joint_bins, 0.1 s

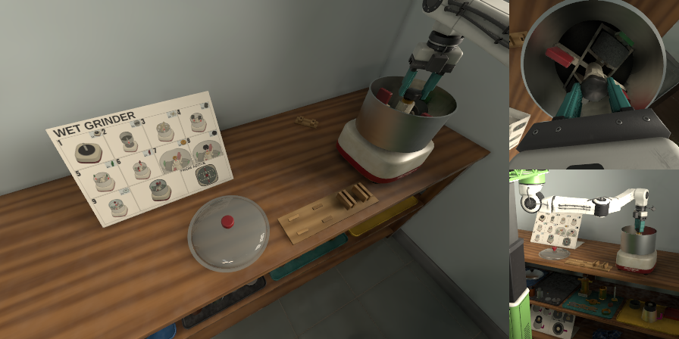R joints 83 84 -77 61 79 -98 -146, 667 -588 1073, 0 0 -100, -85 -53 0, 47. Torso joints 483. Base. Camera 503 146 1401, 51 -41 -75, -63 -78 0

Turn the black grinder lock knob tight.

128 128 128 128 128 128 128 97 128 128 128 128
